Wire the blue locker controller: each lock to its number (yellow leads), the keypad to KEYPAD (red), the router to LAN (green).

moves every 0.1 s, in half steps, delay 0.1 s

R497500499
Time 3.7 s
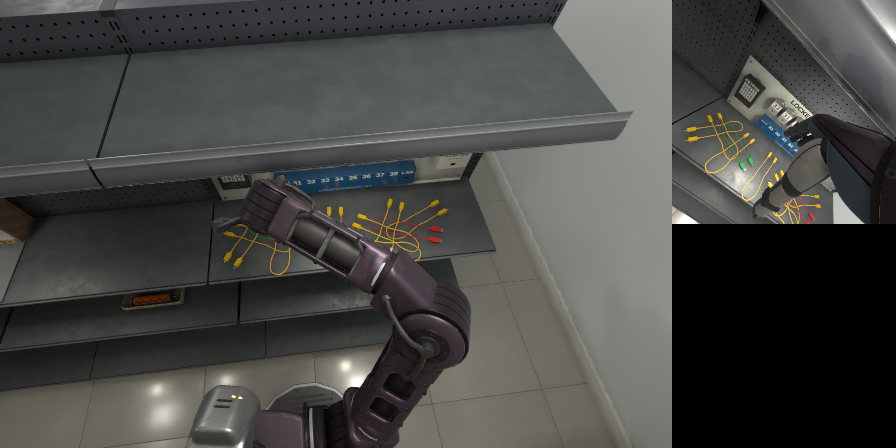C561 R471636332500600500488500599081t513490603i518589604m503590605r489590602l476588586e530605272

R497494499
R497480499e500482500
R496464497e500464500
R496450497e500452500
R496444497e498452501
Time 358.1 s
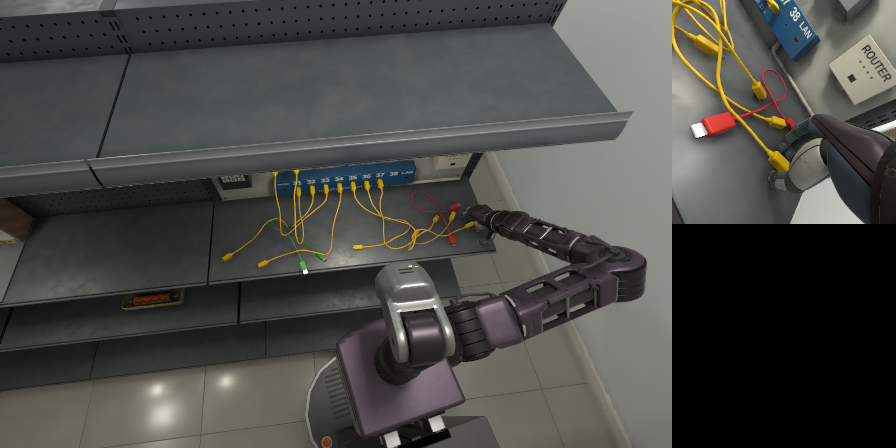C561 R608732381508599512455493589025t512521604i517558605m503558605r489558602l477560592e633649307

Rt501504500i500496500m500496500r500495500l500495500
hold
Rm500496500r500495500l500495500
Rt501504500i500496500m500496500r500495500l500495500
Rt501505500m500496500r500495500l500495500
Ri500496500m500496500r500495500l500495500
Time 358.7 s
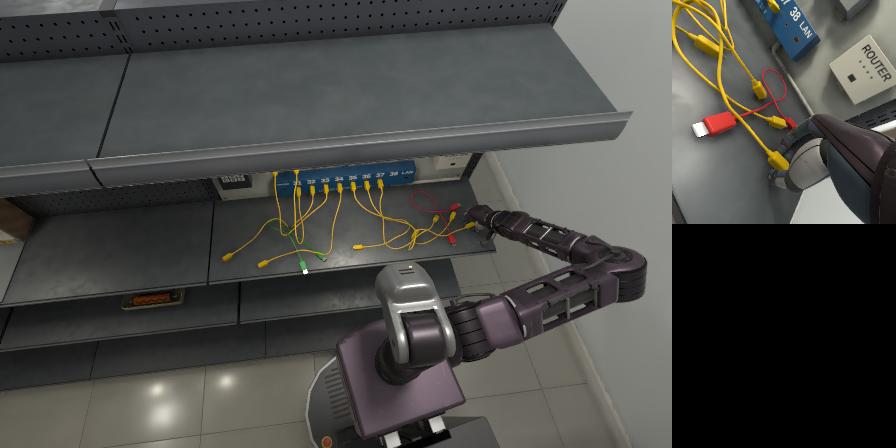C561 R608732381508599512455493589018t512523604i517553605m503553605r489552602l477553592e633649307

Rt500505500i500496500m500496500r500495500l500495500
Rt500505500i500496500m500495500r500495500l500495500
Ri500496500m500495500r500495500l500495500
Rt501505499i500499500m500500499r500498500l500498500
Rt502512496i500496498m500499498
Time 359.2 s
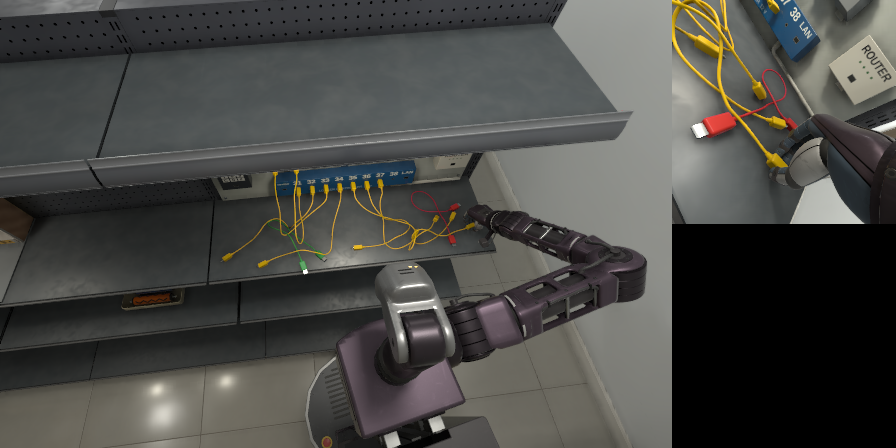C561 R608732381508599512455493589011t512525605i518549606m503548606r489544602l476546592e633649307

Rt502519494i500493497m500497498
Rt503519493i500492497m500495498
Ri499491497m501494498
Ri499490496r500499500l501499500
Rt502517494m501493497
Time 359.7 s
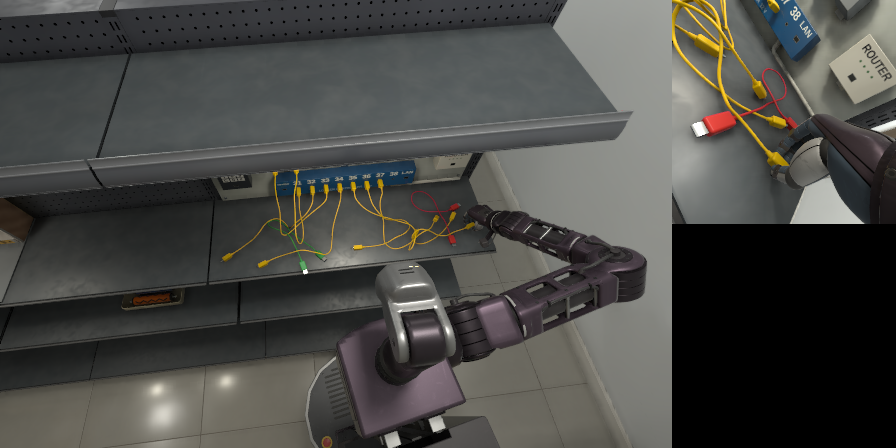C561 R608732381508599512455493589009t512528604i518549605m504549605r489544602l476546592e633649307

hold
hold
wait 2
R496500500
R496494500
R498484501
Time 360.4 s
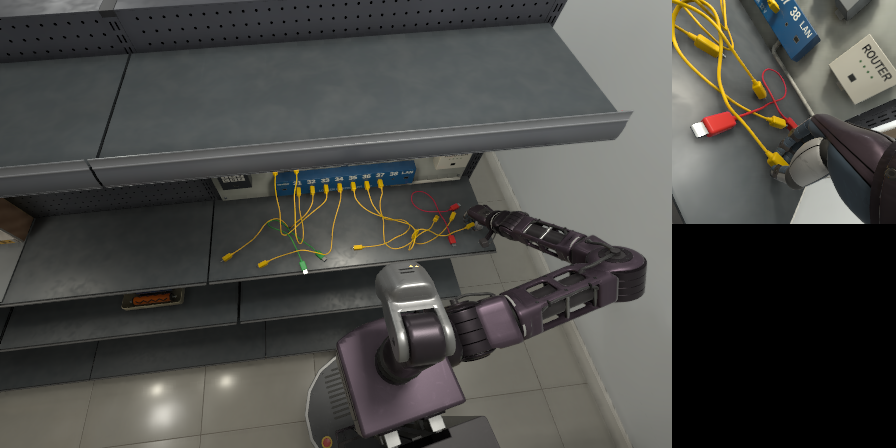C561 R608732381508599512455493589009t512528604i518549605m504549605r489543602l477545592e633649307

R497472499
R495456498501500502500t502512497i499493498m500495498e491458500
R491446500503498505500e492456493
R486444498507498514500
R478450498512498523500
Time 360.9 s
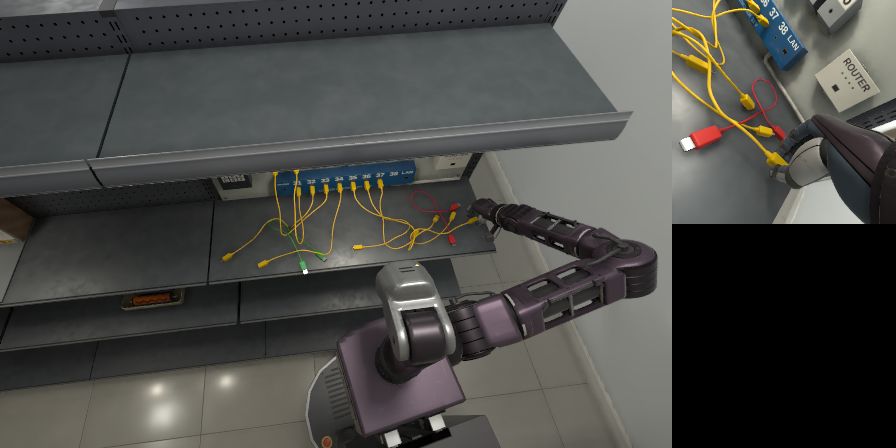C561 R607721382503599514454489588009t513527605i517550605m504549605r489543602l477545592e632640304

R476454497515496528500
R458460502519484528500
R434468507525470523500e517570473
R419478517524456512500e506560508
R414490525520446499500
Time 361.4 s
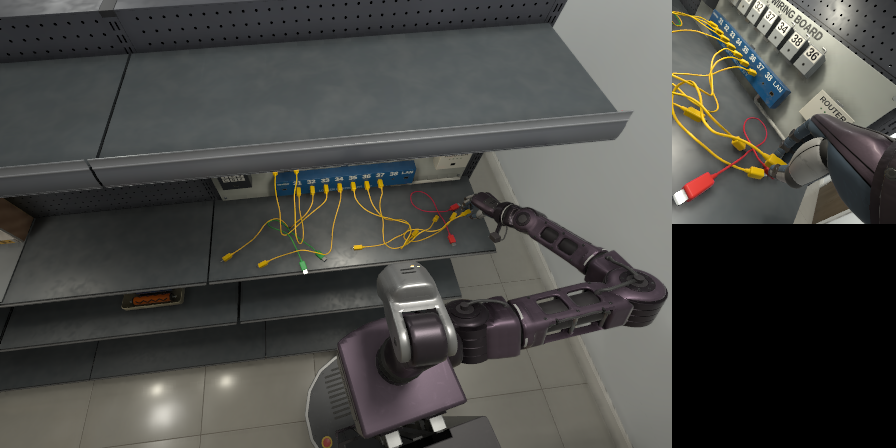C561 R597713382481594527447467578009t513527605i517549605m504549605r489543602l477545592e636651295

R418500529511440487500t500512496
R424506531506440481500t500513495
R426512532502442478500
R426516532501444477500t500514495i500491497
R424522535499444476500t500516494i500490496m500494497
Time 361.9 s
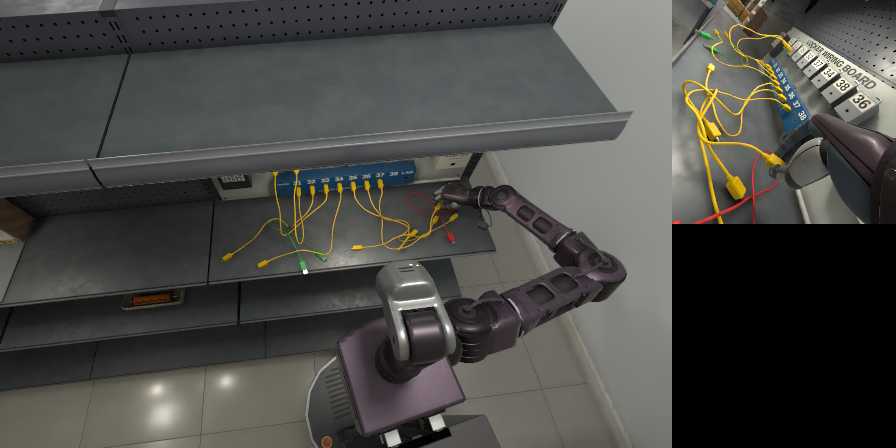C561 R576714390480595523410473535009t513527604i517549605m504549605r489543602l477545592e630664315

R422528536497444477500t500517494
R420536537495446478500e426532601
R420546537493450479500
R430548530495462482500
R448550518497478490500
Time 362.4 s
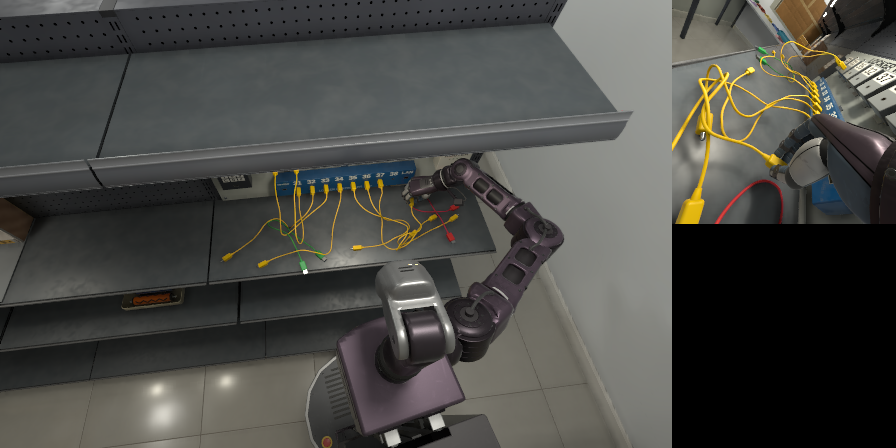C561 R558723399489599512401490495009t512527604i517549605m504549605r489543602l477545592e616672336

R471542509500490496500
R489530501
R498520496
R500514496t501516495i500491497m500494498
R498514496t501508498i500496499m500497499
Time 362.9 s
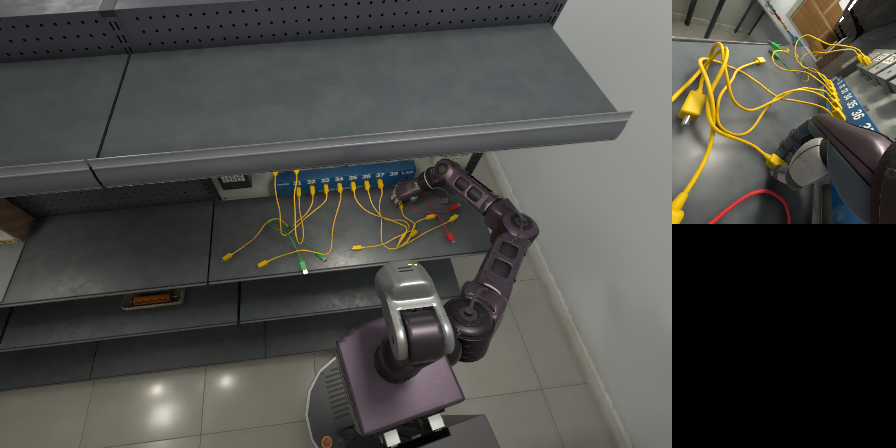C561 R553731401491599511401493488009t511528604i517549605m504550605r489543602l477545592e607677343

Rt501499500i500501500m500499500
R499508498t501497500i500502500m500502499r500503500l500503500
Rt501496500i500504500m500504500r500505500l500505500
Rt502493500i500508500m500508499r499515500l500514500
Rt502491501m500507500r501511500
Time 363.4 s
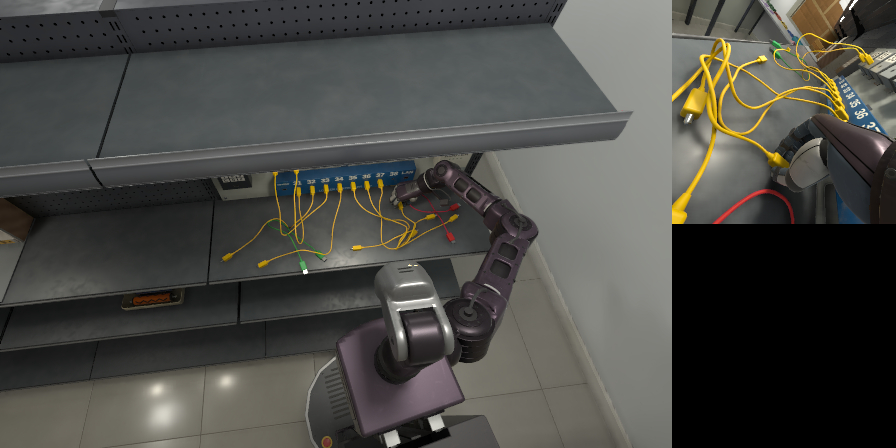C561 R553732400492599512401493488015t511526603i518553605m503554605r489549602l477551592e606677342

Rt502491501m500504500r501510500l500509500
Rt502491501l500504500
Rt503491501r500502500
Rt503491502
hold
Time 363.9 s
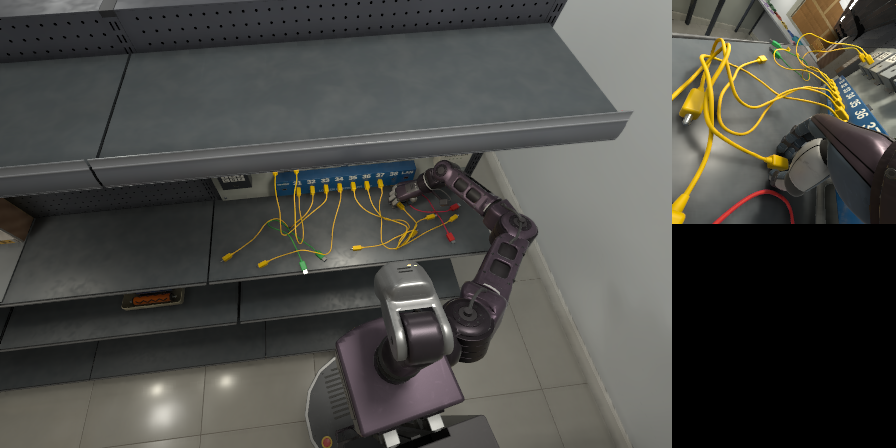C561 R553732401492599512401493488024t512522603i518558605m503558605r490559602l477560592e606677343

hold
Rt502493501
Rt502493501
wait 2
R504498498498502501500
R506490499t502494501
R504474500t501496501
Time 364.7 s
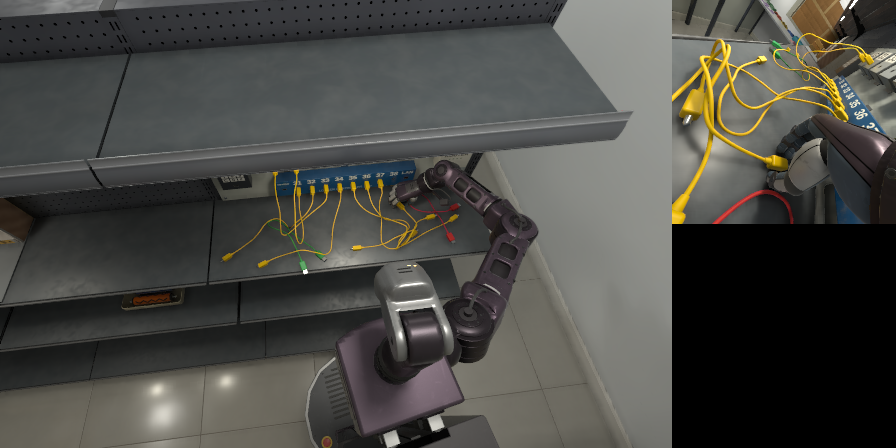C561 R553732400492599511401493489030t514516605i518558605m503558605r490559602l477560592e607677342

R498460496500502500500t499500500i500503500m500502500r500502500l500503500
R493452486499500494500t498503499
R490450472500498487500t498504499i500502500r500502500l500502500
R479450448496496475500
R471452423492496468500e513458495
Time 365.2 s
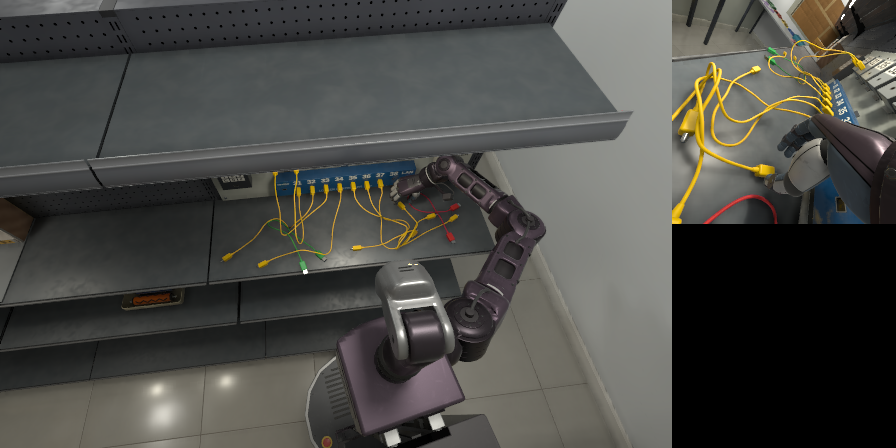C561 R553723398496599511401497489031t513516605i518561605m503560605r490561602l477563592e609673342

R463456407489494465500t500501500
R460464401483494471500
R458470398474492480500e489468513
R458476398468490490500e489464513
R460480401463488499500
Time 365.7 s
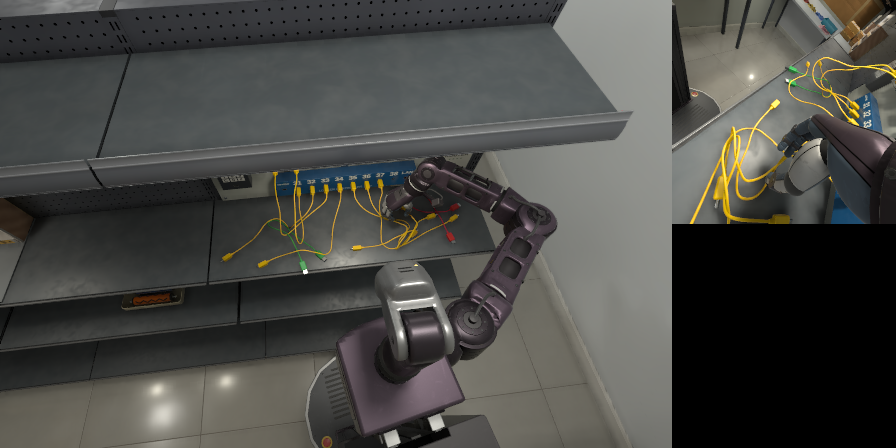C561 R545712374521598497404521481030t512518604i518561605m503560605r490561602l477563592e609662342

R461484408462486504500
R468488426466488509500
R477492447473492509500
R485496467483494507500
R490498480
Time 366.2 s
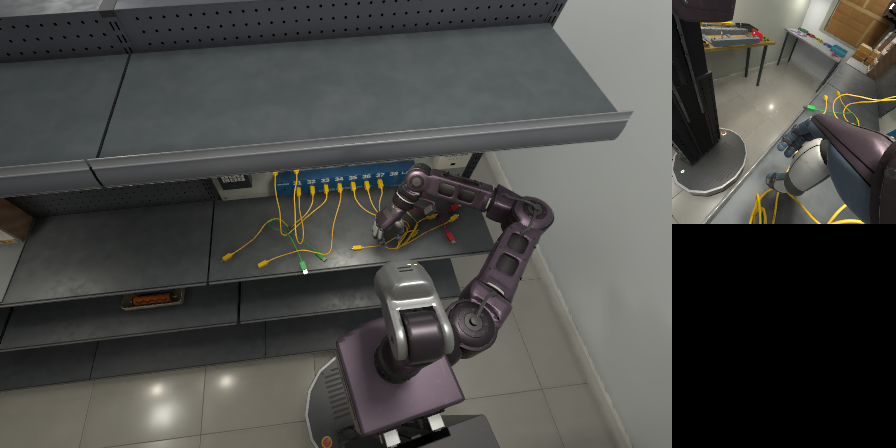C561 R538709355519595474406510468030t512518604i518561605m503560605r490561602l477563592e607663344

Re501480502
hold
hold
R498500496
hold
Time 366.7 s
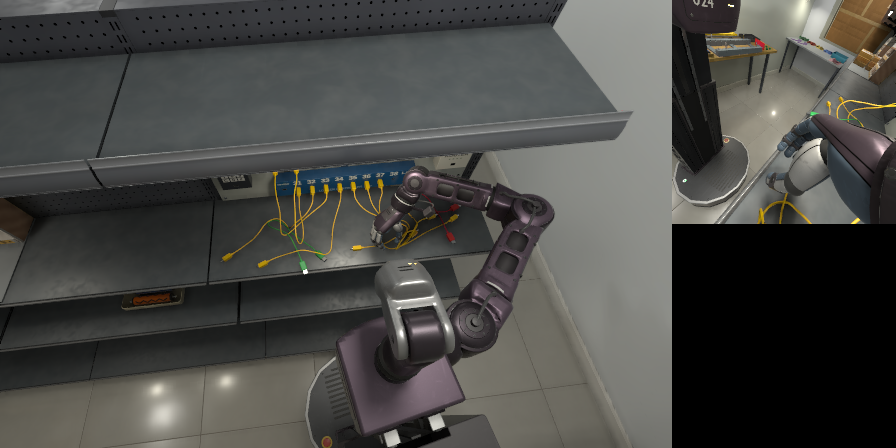C561 R537709353519594472406509467030t512518604i518561605m503560605r490561602l477563592e607660344

B499497500
B498490500
B496478500
B494467500
B492457500
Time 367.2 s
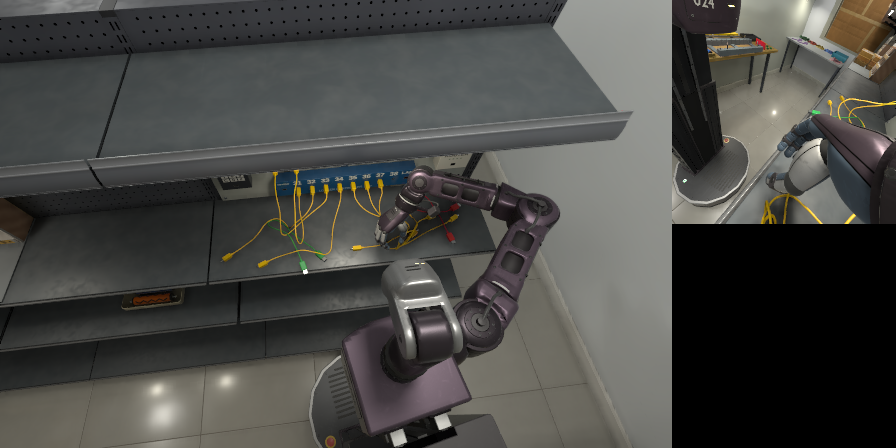C561 R544709354519594472406509467030t512518604i518561605m503560605r490561602l477563592e616660345

B490451500
B489446499
B489445499
B490447500
B491452500
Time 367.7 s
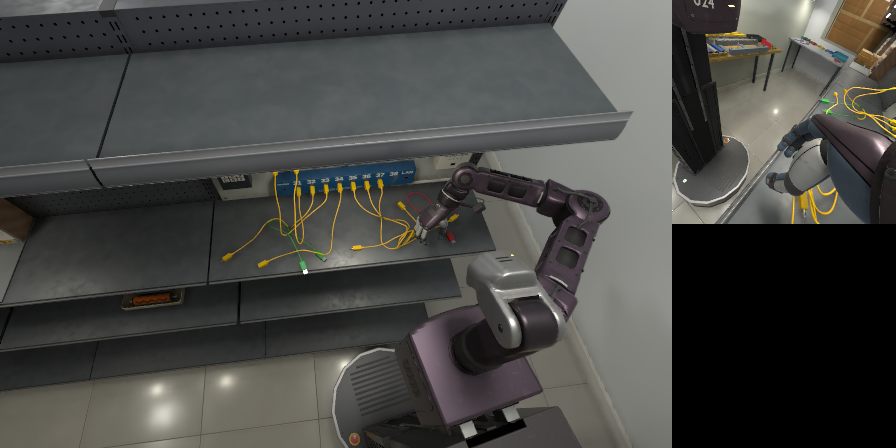C561 R574709357518594472406508467030t512518604i518561605m503560605r490561602l477563592e644660348

B492459500
B493467500
B495478500
B498490500
hold
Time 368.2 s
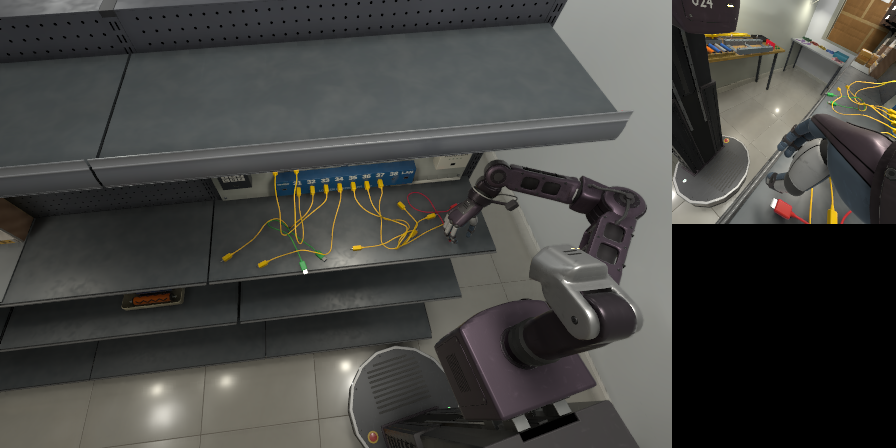C561 R590709358518594472406508467030t512518604i518561605m503560605r490561602l477563592e659660349

hold
hold
hold
hold
hold
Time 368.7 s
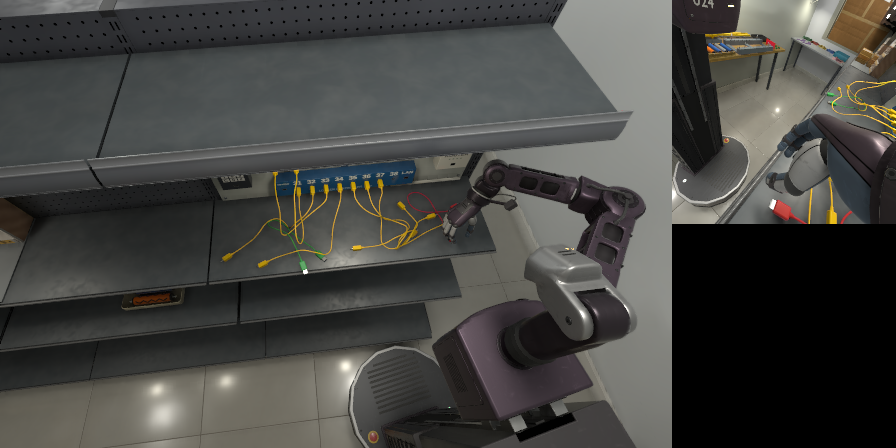C561 R588709358519594472406509467030t512518604i518561605m503560605r490561602l477563592e659660349

hold
hold
R497508499501498506500
R497516504499498512500
R498528517499498516500
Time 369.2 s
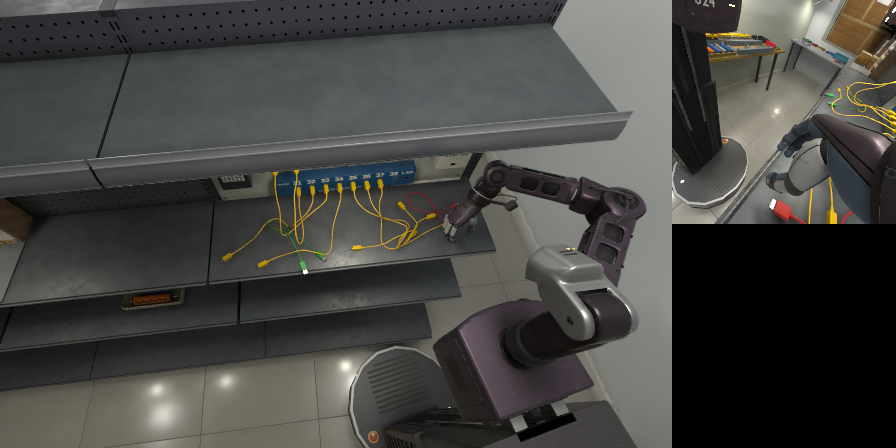C561 R588711358515595472406505466030t512518604i518561605m503560605r490561602l477563592e659662349

R495536534500498518500
R495540555501502506500
R495536568501506493500
R496526561500506487500
R495518547500506487500e465492523
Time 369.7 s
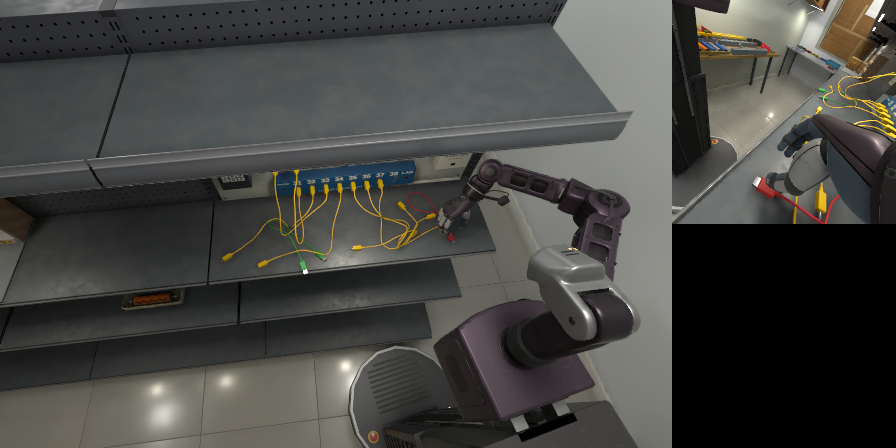C561 R588719370511595471405502468030t512518604i518561605m503560605r490561602l477563592e655666351

R498512530501504488500e474484516
R500508518503502492500e483484511
R501506506502502495500
R499504503
hold
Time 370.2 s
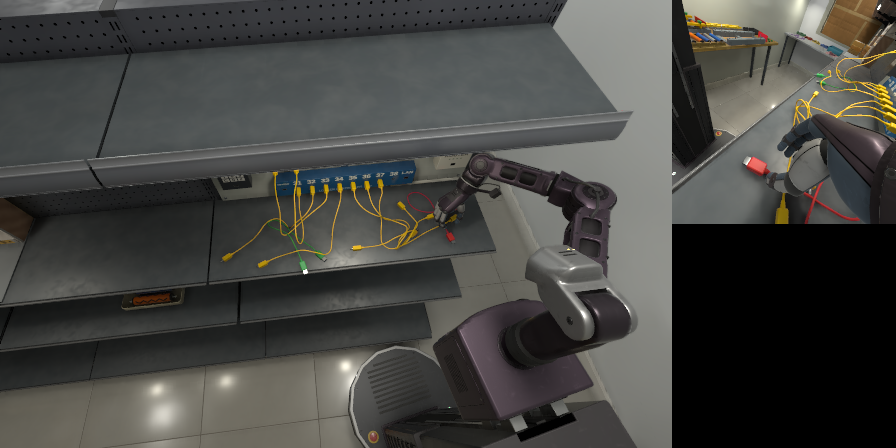C561 R588722377517594471405509470030t512518604i518561605m503560605r490561602l477563592e649664356

R499502498
hold
hold
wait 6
R500498496
hold
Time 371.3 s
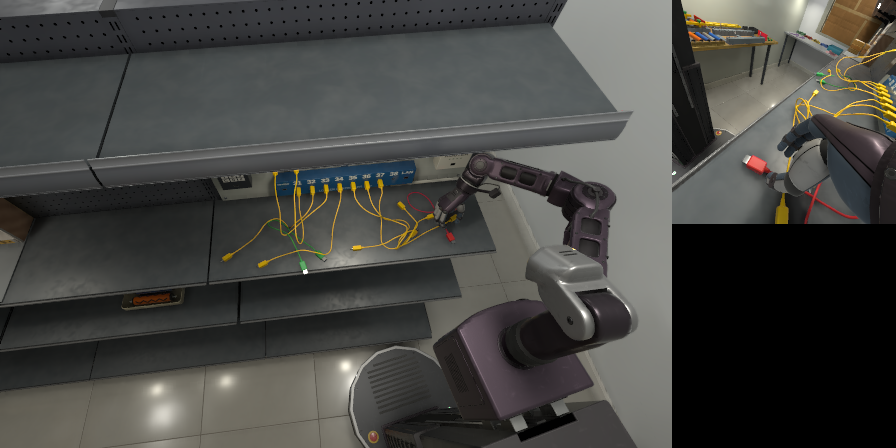C561 R588722377518594471405509470030t512518604i518561605m503560605r490561602l477563592e649664356

hold
hold
R500508491501498502500
R503520485499496503500
R506526481499496503500
R506526481499498503500
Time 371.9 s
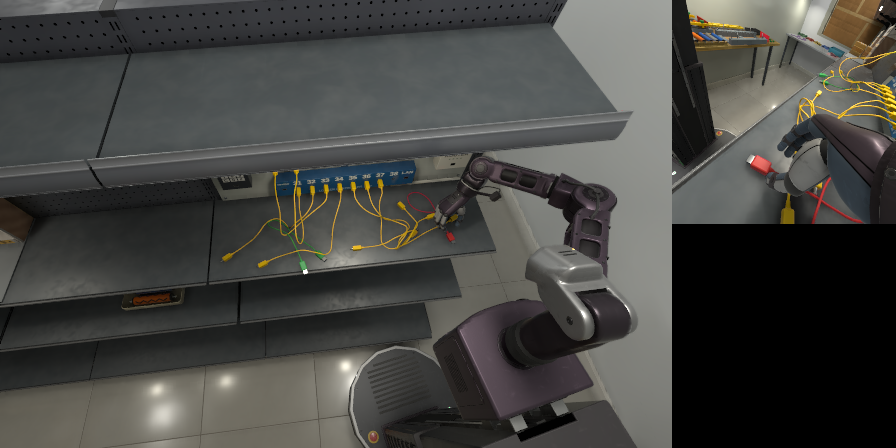C561 R589725375517594471405507469030t512518604i518561605m503560605r490561602l477563592e650665355

R504524482499498503500
R502522483499498503500
R501518488
R500516491
hold
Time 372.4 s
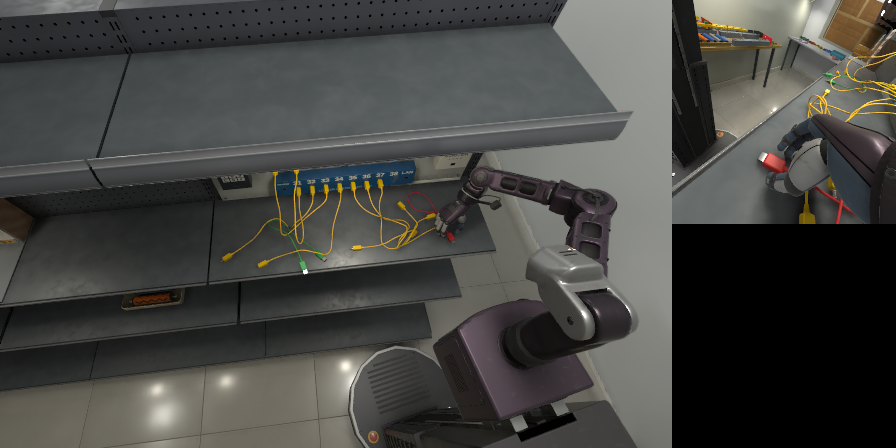C561 R590731372515594471406505467030t512518604i518561605m503560605r490561602l477563592e651669353

R500506496
hold
Rt500505500i500496500m500495500r500496500l500496500
hold
Rt500505500i500496500m500495500r500496500l500496500
Rt500504500i500495500m500495500r500496500l500495500
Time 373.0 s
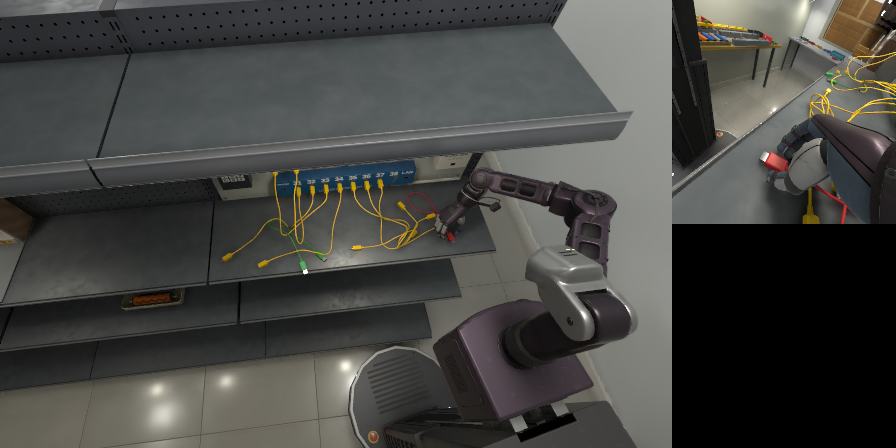C561 R590731371515595471406505467022t513522604i518557605m503556605r490558602l477559592e652669353

Rt500504500m500495500r500496501l500495500
Rt500504500i500495500m500495500l500494500
Rt500499500i500495500m500499500r500496501l500494500
Ri500497500r499495500l500494500
Rt501508498i500498499m500497499r499494500
